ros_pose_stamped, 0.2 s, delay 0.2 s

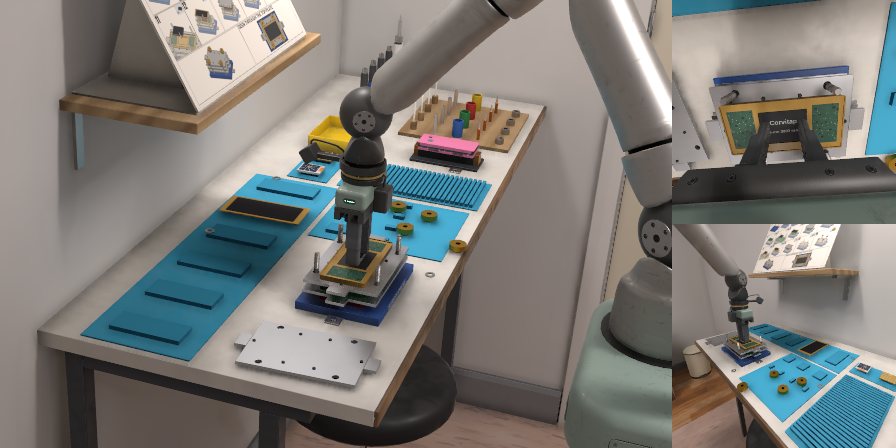R 501 -80 64, 0 0 -100, 0 -100 0, 35. Camera 67 1387 839, 28 -86 -43, -94 -33 5
pose: {position: {x: 0.5011, y: -0.0795, z: 0.0642}, orientation: {x: 1.000, y: 0.000, z: -0.002, w: 0.001}}
gripper: {position: 0.0350}

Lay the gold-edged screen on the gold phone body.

pose: {position: {x: 0.5010, y: -0.0785, z: 0.0670}, orientation: {x: 1.000, y: 0.000, z: -0.001, w: 0.002}}
